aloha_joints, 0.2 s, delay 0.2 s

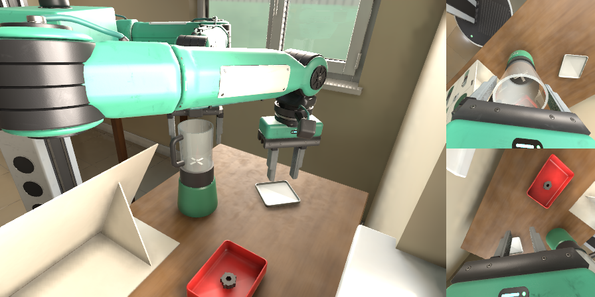R joints 103 48 -105 89 -81 85 116, 649 -317 1010, -1 -1 -100, -97 -23 1, 40. L joints 93 -6 -88 90 93 -91 16, 449 -187 1013, 0 0 -100, 99 16 0, 101. Torso joints 633. Base. Camera 538 -798 1329, -3 87 -49, 100 5 3
[1.622, -0.112, -1.542, 1.568, 1.615, -1.590, 0.275, 0.92, 1.801, 0.831, -1.841, 1.547, -1.419, 1.485, 2.031, 0.36, 0.633, 0.000, 0.000, 0.000]

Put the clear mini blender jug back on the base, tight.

[1.630, -0.111, -1.533, 1.567, 1.624, -1.600, 0.274, 0.95, 1.801, 0.831, -1.841, 1.548, -1.420, 1.484, 2.032, 0.36, 0.633, 0.000, 0.000, 0.000]
